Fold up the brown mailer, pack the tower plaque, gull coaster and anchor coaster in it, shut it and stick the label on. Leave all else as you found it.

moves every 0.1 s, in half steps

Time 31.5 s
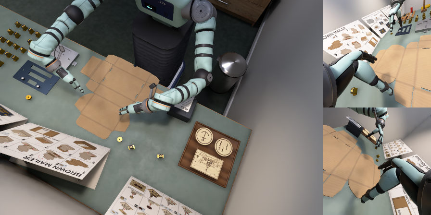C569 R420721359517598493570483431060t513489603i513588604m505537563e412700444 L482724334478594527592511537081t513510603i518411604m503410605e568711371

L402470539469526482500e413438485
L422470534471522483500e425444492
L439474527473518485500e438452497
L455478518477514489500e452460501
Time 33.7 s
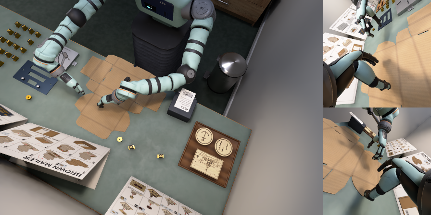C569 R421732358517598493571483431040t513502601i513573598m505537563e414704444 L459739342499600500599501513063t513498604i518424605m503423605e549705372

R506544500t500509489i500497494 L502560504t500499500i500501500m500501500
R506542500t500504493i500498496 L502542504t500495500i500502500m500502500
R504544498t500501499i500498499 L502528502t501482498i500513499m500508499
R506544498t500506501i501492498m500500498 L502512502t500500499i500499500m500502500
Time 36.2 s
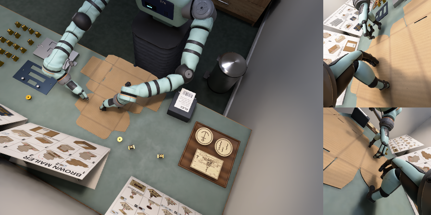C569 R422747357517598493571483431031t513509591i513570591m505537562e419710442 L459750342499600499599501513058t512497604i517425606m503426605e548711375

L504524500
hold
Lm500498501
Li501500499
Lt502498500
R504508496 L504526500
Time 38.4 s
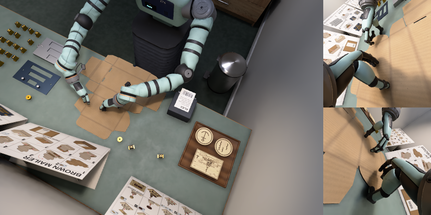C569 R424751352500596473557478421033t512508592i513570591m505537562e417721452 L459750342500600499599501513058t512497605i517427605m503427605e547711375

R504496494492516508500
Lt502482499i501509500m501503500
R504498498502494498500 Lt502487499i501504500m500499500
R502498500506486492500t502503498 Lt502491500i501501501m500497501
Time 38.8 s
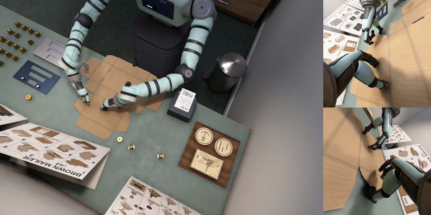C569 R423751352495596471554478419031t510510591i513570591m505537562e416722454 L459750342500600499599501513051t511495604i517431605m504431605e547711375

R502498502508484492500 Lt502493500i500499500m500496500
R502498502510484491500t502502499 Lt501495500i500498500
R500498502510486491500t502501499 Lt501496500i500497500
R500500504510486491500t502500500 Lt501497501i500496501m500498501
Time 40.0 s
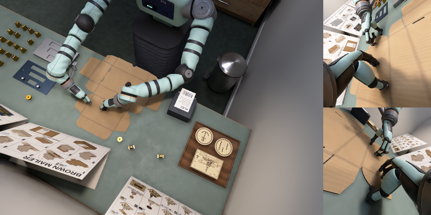C569 R425752353517598493571482432032t513508591i513570591m505537562e423707438 L459750342499600499599501513054t511496604i517431605m504427605e547711375

R500494496487512511500 L502528500
R500494498483518513500
R502496498484516509500
R502496498488514507500t499502500
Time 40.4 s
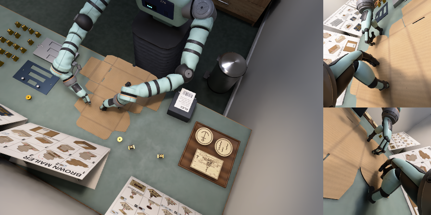C569 R425751352508598481565481426033t513507591i513570591m505537562e418716447 L459750342499600499599501513054t511496604i517432605m504427605e548711375

R500496498490514507500
R500498496490514507500 Li501494500
R500500496490514509500
R500500496492514508500t499502499
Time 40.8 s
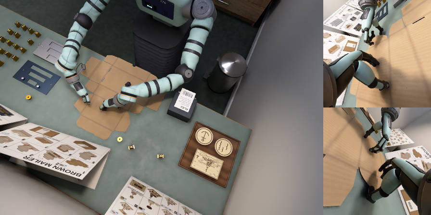C569 R424751352499596473557478421033t513508592i513570591m505537562e416720452 L459750342499600499599501513054t511496604i517432605m504427605e547711375

R500500496492516506500
R500500496492516506500
R500500496494516508500
R498500494494516508500t500502499
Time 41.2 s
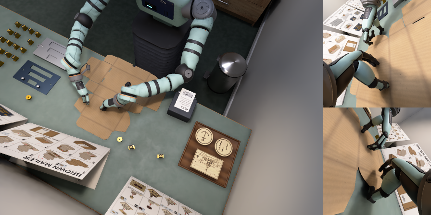C569 R423751352490594468548477416032t512508591i513570591m505537562e415723456 L459750342499600499599501513054t511496604i517432605m504427605e547711375

R498500494494518506500
R500500496494518506500
R500500494494518506500t499502499
R500500494496518506500
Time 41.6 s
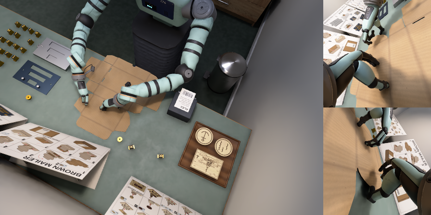C569 R423751351481592466538475411032t512509591i513570591m505537562e417726458 L459750342499600499599501513054t511496604i517432605m504427605e547711375

R500498494496518506500
R500496494496514504500t500502499
R502492496494506500500
R504488498492500496500
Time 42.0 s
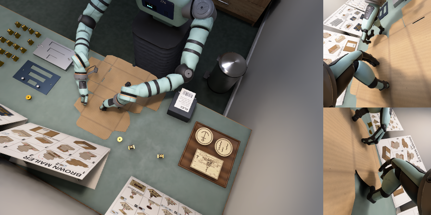C569 R422749351476590464530472409032t512509591i513570591m505537562e418729459 L459750342499600499599501513054t511496604i517432605m504427605e547711375

R506482496486498493500t501502499
R508480496485494491500
R510484495489490487500
R510488495493486484500t502502499
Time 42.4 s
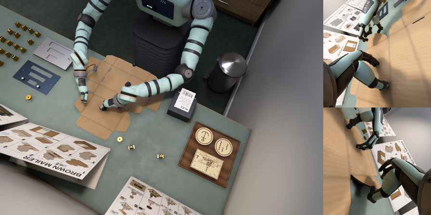C569 R424746351484588455532461413031t511509591i513570591m505537562e417729461 L459750342499600499599501513054t511496604i517432605m504427605e547711375

R508488496493484484500
R510490493493484484500t503501499
R510492493495484486500
R510492493497484486500
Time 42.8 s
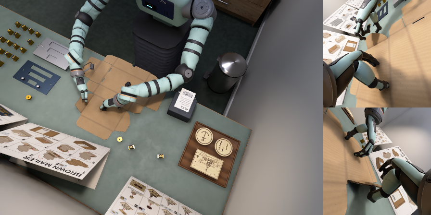C569 R426743350500586449537453420030t512511591i513570591m505537562e414727462 L459750342499600499599501513054t511496604i517432605m504427605e547711375

R510494493499484486500t503500500
R510494493501484486500t503499500
R510494495503484488500
R512494495505484490500t502499500
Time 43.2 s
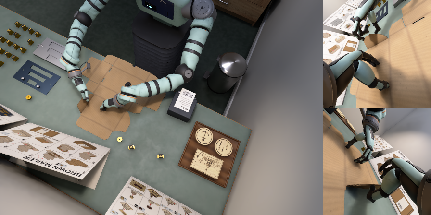C569 R429742350514586451542450425031t513510591i513570591m505537562e414724459 L459750342499600499599501513054t511496604i517432605m504427605e547711375

R512494493506482492500t502499500
R514496493506480492500
R522496491505478490500
R512494493t501500500
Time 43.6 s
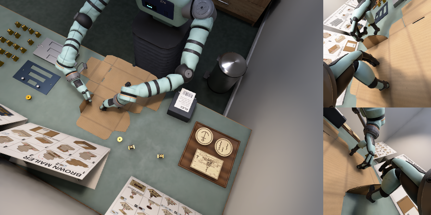C569 R432741349528586458550449430032t514509591i513570591m505537562e416721453 L459750342499600499599501513054t511496604i517432605m504427605e547711375

R490488503500508502500
R475488511501512510500
R471498514505498514500t499500500
R476502509507492510500
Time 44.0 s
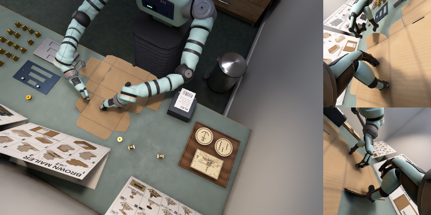C569 R428739351522588458552453428032t514509591i513570591m505537562e413720455 L459750342499600499599501513054t511496604i517431605m504427605e547711375

R488502505504496504500t498500500
Rt499500500
R500500498
hold
R494504500504496504500
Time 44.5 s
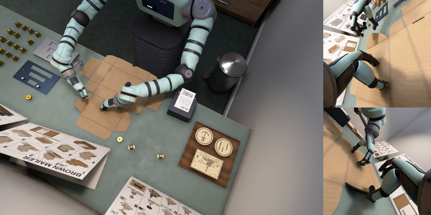C569 R427739352521589460554455428032t513509591i513570591m505537562e412719455 L459750342499600499599501513054t511496604i517431605m504427605e547711375

R480508503511490509500
R478506503511488509500
R488502503504494506500
hold
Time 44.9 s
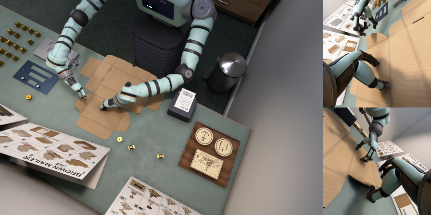C569 R424740353518592466561463430032t513509591i513570591m505537562e412715453 L459750342499600499599501513054t511496604i517431605m504427605e547711375

hold
hold
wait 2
R500504496
R498504494
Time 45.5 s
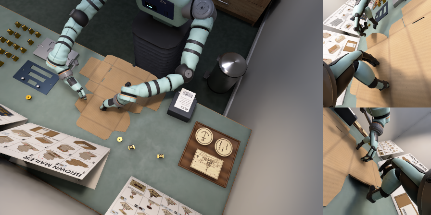C569 R423741352518592466561463430032t513509591i513570591m505537562e412715453 L459750342499600499599501513054t511496604i517431605m504427605e547711375

R498502496
hold
hold
R496508500503492510500t500502499i500498500 L504500502t501499501
R492514502503484520500t500505499i500495500 L508476506498500500500m499498501
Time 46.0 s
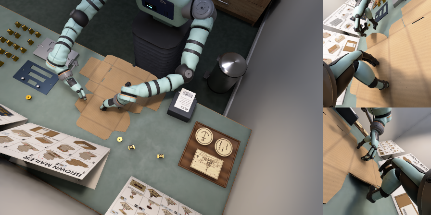C569 R423742352516593467564465431031t513509591i513570591m505537562e412715452 L459750342500600500599500513055t512495604i517429605m504426605e548711375

R494512506501482520500 L525472521488508505500t501502500i500496500m500498500
R499510510501482520500t500505500i500495500 L546484542476516507500i500497500m500498500
R504510508501488514500t501504500i501495500 L557492551470520508500t500502500
R506512504500494508500 L559498549470520508500
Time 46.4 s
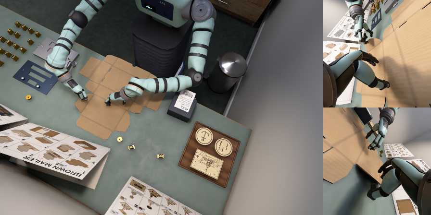C569 R421745353507595469576475440023t513515590i513564591m505537562e413713450 L467746348495599484600506503060t512497604i518424605m504424605e562715373

R506516502i500498500 L555502547472520507500t500501500
R506516500t500502500i500496499m500500499 L552502545472520507500
Rt500499500i499500500m500499500 L552502545472520505500
R502500502t500501500i501497500m500499500 L555500547472520505500
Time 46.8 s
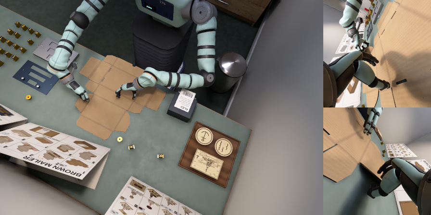C569 R422749353506595470577476440018t514517590i514560591m505537562e414714449 L478746358485592464599510486061t512498605i518424605m504424605e579720377

Ri500502500m500500501 L555500547470520508500
Rt500501500i500501500 L554502545470520508500
L554502545472520505500
L552502543472520505500
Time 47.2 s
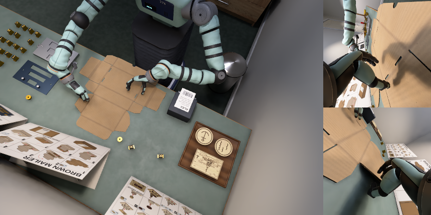C569 R422749353506595470577476440018t514518590i514561591m505536563e414714449 L490746367474581447594511469061t512498604i518424605m504424605e595722383

L552506541472518507500
L548512540474516507500
L529520525484510503500
L511524509494504500500
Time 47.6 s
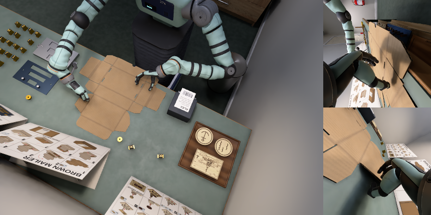C569 R422748353506595470577476440018t514518590i514561591m505537563e414714449 L499749375463569438590508457061t512498604i518424605m504424605e608724391

L500516502
hold
Lt504500500
Lt505499500
Lt506499500
Lt507499501
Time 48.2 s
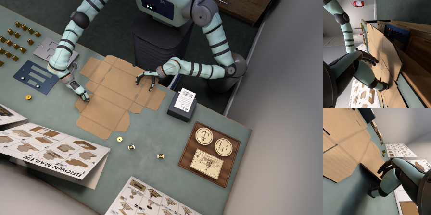C569 R422749353506595470577476440018t514518590i514561591m505537563e415714449 L499750375463568437589508456062t509498604i517424605m504424605e608724392

hold
R502496504 Lt508499501
Lt509499501i501500501
Li502500501
Lt510499500
Lt510499500
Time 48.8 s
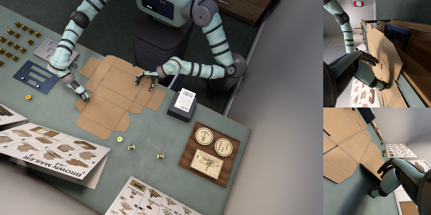C569 R422748353506595470577476440018t514518590i514561591m505537563e414714449 L499750375463568437589508456062t510498604i518424606m504424605e608724392

L500508498t505496501i501501500m500501500
L500514500t503490501i500505500m500503500
L500516500t503488501i500506500m500504500
L498516496t505489500m500502500
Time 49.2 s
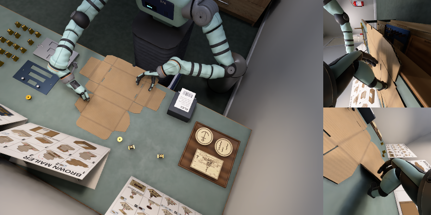C569 R423748353506595470577476440018t514518590i514561591m505537563e414714449 L499751376463568437589508456057t506495604i515424605m504427605e608725393

L498516496t506492500i502505500
R498498500 Lt507497500i503504500m500499500
L498516496t507499501i503503500
Lt507500501i504502501m500498500
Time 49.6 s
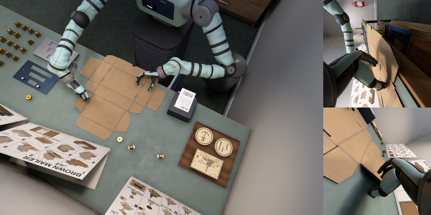C569 R422748353506595470577476440018t514518590i514561591m505537563e414714449 L499751376462568437589509456056t505494604i514424605m503426605e609725393

Lt508501501
Li504501501
Lt508502501
R506500498t500505500i500496500 L498518494m500499500
R516500493 L498520494t508503501i504500500
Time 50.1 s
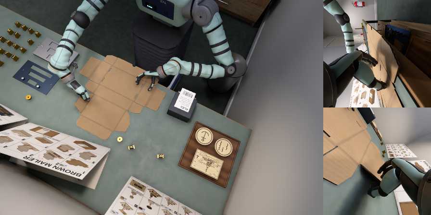C569 R423748353506595470577476440016t514519590i514559591m505537563e415714449 L499751376462568437589509456057t504494604i513425605m503425605e609725393

R520500491t501504500i501495500
R518500491t501502500i501496500 L500522492
R514498493t500497500i500496500
R512498495i500496500
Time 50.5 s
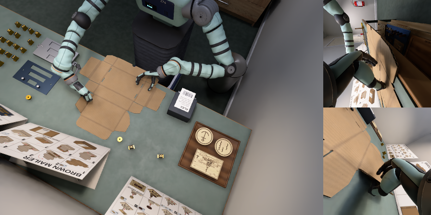C569 R427748352506595470577476440013t514520591i515554591m505537563e416714448 L500751376462567437589509456057t503494604i513424604m503424605e609726394

R510498495i500496501
R508496496i500496500
R508496496i500495500
Ri501495500
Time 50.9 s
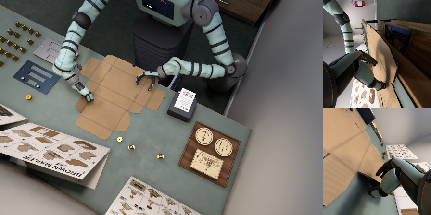C569 R429748351506595470577476440012t514518591i515550592m505537563e416715447 L499751376462567437589509456057t503494604i513424604m503424605e609726394

Ri500495500
R498500500i500495500
Ri500495500
R498498500t500502500i500499499m500500499
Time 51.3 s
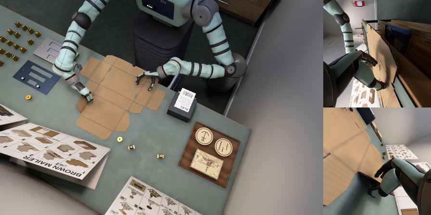C569 R429748351506595470577476440009t514518591i516544592m505536563e416715447 L500751376462567437589509456057t503494604i513424604m503424605e609726394

R500496502498500500500t501506499i501497497m500500498
R502492504t501510497i501494495m500500497
R504482508496500502500t501511496i501493495
R509472512494498504500i501495497m500500497e479494519
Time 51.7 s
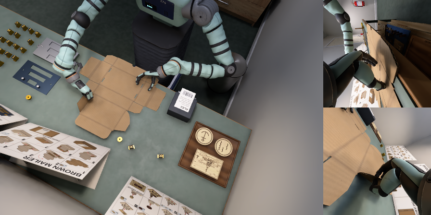C569 R429745353504594467577476441000t514526589i518539587m505537560e415715450 L500751376462567437589509456057t503494604i513424604m503424605e609726394

R511462517494498506500t502509497i501493498m500500497e475492523
R513456523492498506500t502510497e473496527
R516454529490496507500t502511496i500493497m500500497
R520454535490496507500i501492494
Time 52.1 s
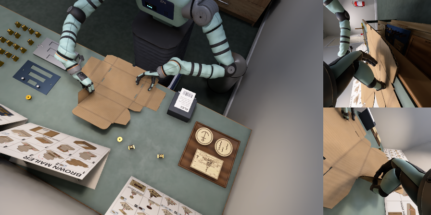C569 R432736358500592460580476444000t513526591i517538590m505537557e409714456 L499751376462567437589509456057t503494604i513424604m503424605e609725393

R520460541490496507500t503512494m500500498
R522468543490496505500m500500498
R518478533494498502500m500500498
R511488517498498502500
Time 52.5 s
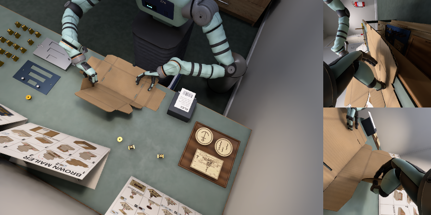C569 R436730366496589454582476447000t512526591i517537589m505538555e404715465 L499751376461567437589509455057t503494604i513424604m503424605e609725393

R502496506496496496500
R494500498491494484500
R485504491489492477500 L498522492
R477510483487490473500
